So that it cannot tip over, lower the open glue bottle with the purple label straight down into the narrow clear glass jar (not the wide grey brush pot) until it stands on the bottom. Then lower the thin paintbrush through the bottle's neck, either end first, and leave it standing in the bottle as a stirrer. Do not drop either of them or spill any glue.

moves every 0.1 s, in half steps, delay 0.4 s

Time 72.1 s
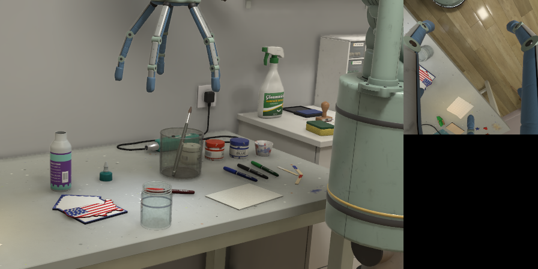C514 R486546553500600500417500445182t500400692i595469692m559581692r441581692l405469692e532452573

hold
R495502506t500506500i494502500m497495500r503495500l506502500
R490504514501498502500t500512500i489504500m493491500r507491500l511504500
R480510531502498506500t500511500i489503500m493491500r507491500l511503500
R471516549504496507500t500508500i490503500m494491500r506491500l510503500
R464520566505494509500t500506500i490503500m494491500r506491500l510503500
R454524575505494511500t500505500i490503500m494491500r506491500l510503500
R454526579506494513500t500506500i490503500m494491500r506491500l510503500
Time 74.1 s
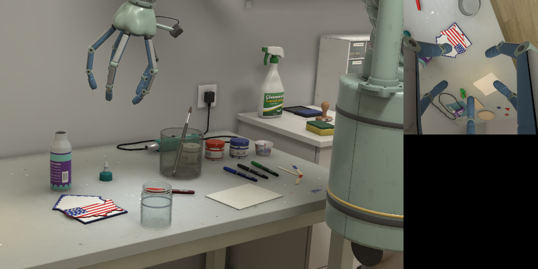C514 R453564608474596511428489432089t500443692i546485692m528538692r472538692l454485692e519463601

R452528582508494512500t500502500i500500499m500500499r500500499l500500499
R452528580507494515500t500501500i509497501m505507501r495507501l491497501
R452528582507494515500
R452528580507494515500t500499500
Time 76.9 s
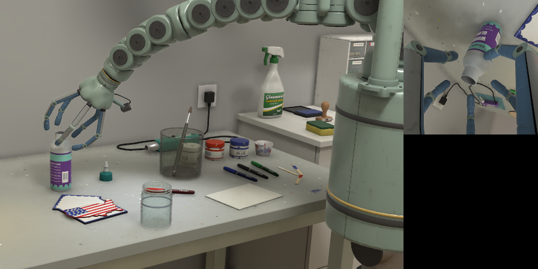C514 R413608671440578520448481417078t500455691i543486691m526536691r474536691l457486691e503522640

Rt500502500i498501500m499498500r501498500l502501500
Rt500508500i492502500m495494500r505494500l508502500
R500500500t500512500i489504500m493491500r507491500l511504500
Rt500512500i489504500m493491500r507491500l511504500
Rt500512500i489504500m493491500r507491500l511504500
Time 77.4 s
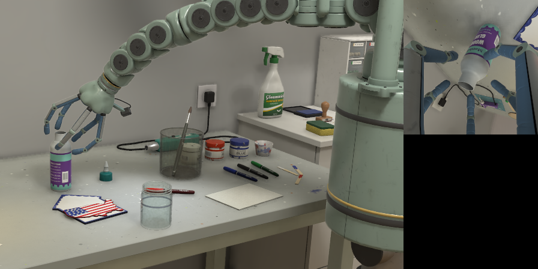C514 R413610671440577520448481417078t500455691i543486691m526536691r474536691l457486691e504523640

Rt500512500i489504500m493491500r507491500l511504500
Rt500512500i489504500m493491500r507491500l511504500
Rt500502500i498501499m496495500r501499499l501500499
Rt500500499i493502497m498498498r504494497l507502497
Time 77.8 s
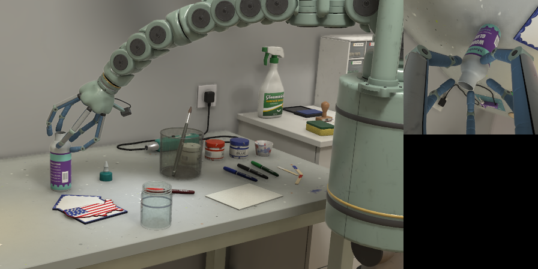C514 R413610671440577520448481417052t500468691i532490691m519526691r481526691l469490691e504523640

Rt500504497i488504495m496495496r508489495l513504495
Rt500508496i484505494m494492495r511485494l517506494
Ri485505495m495493497r510486495
Rt500503499
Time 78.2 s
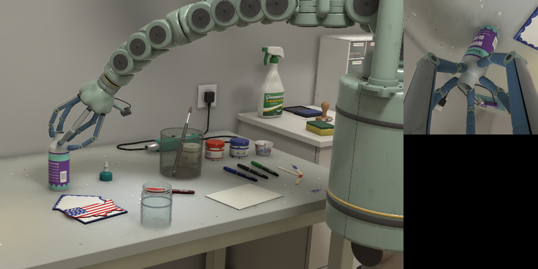C514 R413610671440577520448481417035t500479691i527491692m512517691r483523692l472491692e504523640

Ri490503498r510486495
Ri496501500r510486494
Ri498501501m496496499l516506495
Rm496497499l516506495
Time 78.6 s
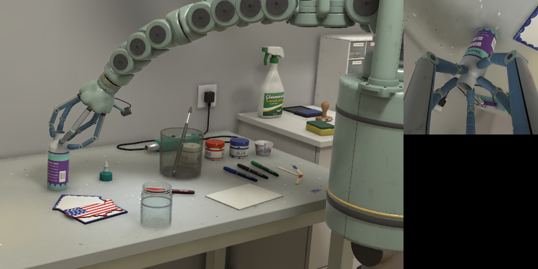C514 R413609671440578520448481417027t500484688i521493688m509513688r484522691l473491691e503523640

Rm496497499r509486495l516506495
R500500500500500500500i499500501m496497498r508486494l516507494
R502496499499500498500m495498498r508486494l516507494
R504488501499500496500m495498498r508485494l516507494
R506480498499500496500m495499499r507486495l516507495
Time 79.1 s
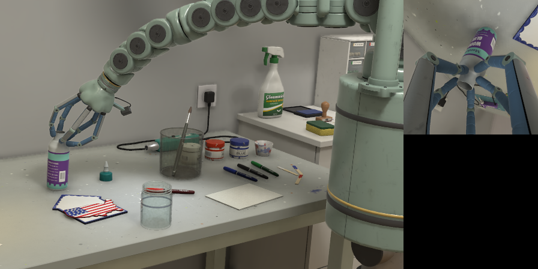C514 R413609671440578520448481417026t500484688i518494688m509512688r484521691l473491691e503523640

R506478498499500496500i493502498m497500500r507487496l515506495
R504484499t500499501i499500500m500504502r504491498l510505497
R502490499499500498500m499503501r504490497l511505497
Rt500501500i499500499m498501499r506488496l514506495
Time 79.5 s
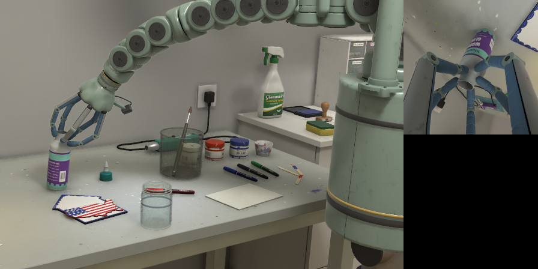C514 R414608671442580519447481417025t500484688i518494689m508512687r485520690l474492691e503520640

Rt500503499i496501498m497496498
Rt500504498i495502498m497495498r508488495l515505495
Ri497501499
R502492499i499500500
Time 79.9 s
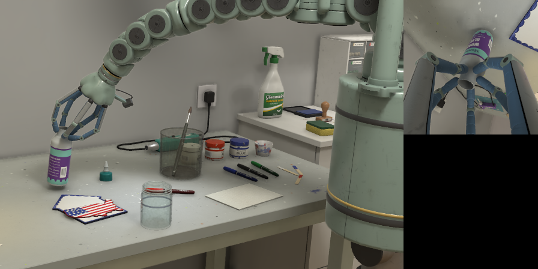C514 R415605671444581518447482417027t500482689i516495689m510513689r485520691l475492691e503518640

R508482498499500498500
R515466493498500494500
R524454488498498492500m497497498
R528436483498498492500m497497498
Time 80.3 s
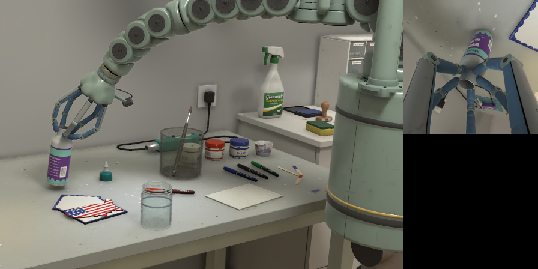C514 R415605671444581518447482417025t500484689i514496687m509512688r485520691l475492691e503517640

R535424477498498492500m497497498l514505495
R543428470497496490500i498501499l514505495
R548432466497494490500m497498499l514505495
R554442458498494492500m497498499l514505495
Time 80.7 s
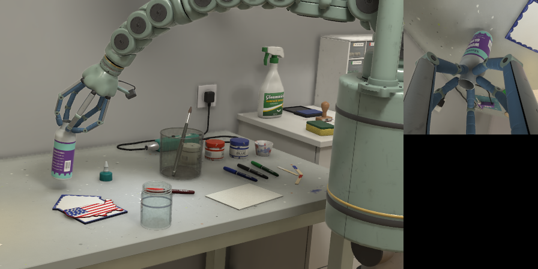C514 R419597669447583517447483417025t500484689i514496687m509512688r485520691l475492691e505505640

R564458449498494492500t500502499m497498499l514505495
R571478440498492494500m497498498l514505495
R573492437499490496500m497497498l514505495
R573496433497490499500m497498498r508488495l514505495
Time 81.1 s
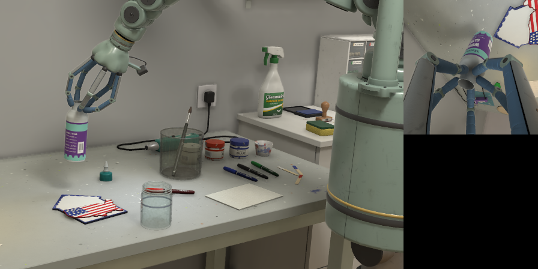C514 R429582662451586514448484416025t500483689i512496687m509512688r485520690l475492691e512485637

R573498433497490499500m497498499r508488495l514505495
R576502434499490496500m497498499r508488495l514505495
R574500435499490496500m497498499r507488495l514506495
R573500433499490498500m497498499r507488495l514505495
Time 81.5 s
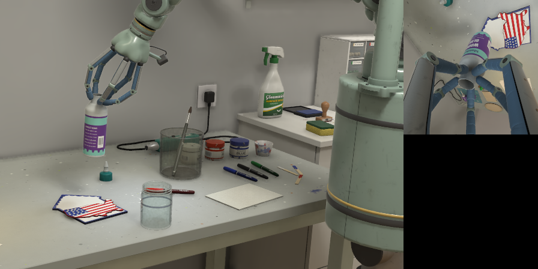C514 R444578649452587511453485413025t500483689i512496686m509512687r485520690l475492691e521473631

R573500433499490498500m497498499r507488495l514506495
R570500436499492498500m497498499r507488495l514505495
R566500442497492499500m497498499l514506495
R558500450497492499500m497498499r507488495l514506495
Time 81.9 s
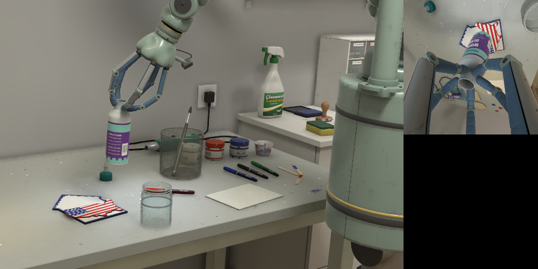C514 R460578634451587507459485410025t500483689i512496686m509512687r485520690l475492691e530466623

R544498459499494498500m497498499r507488496l514506495
R529500472499496498500m497499500r507488496
R516500484m497499499r507488495l514506495
R507500496m497498499r507488495l514506495
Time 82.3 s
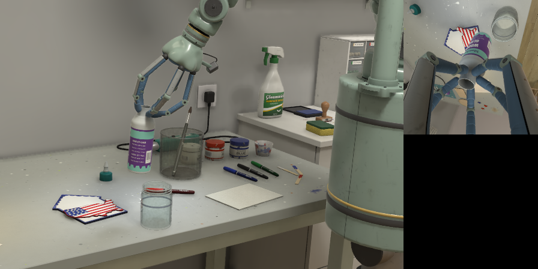C514 R475578621451587504465485408025t500483689i512496686m509512687r485520690l475492691e538462615

R503500497499498498500m497498499r507488496
Rm497499499r507488495l514506495
Rm497499499r507488495l514506495
R501500502m497498499r507488495l514506495
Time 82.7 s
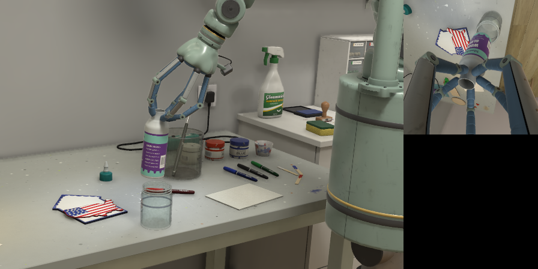C514 R480578616451587503467484407025t500483688i512496686m509512688r485520690l475492691e540461612

R500506500499500496500m497499499r507488495l515506495
R500512500500500492500m497499499r507488496l515506495
R498516501500500492500m497499499r507488496l515506495
R498520501t500502500m497498499r507488496l515506495
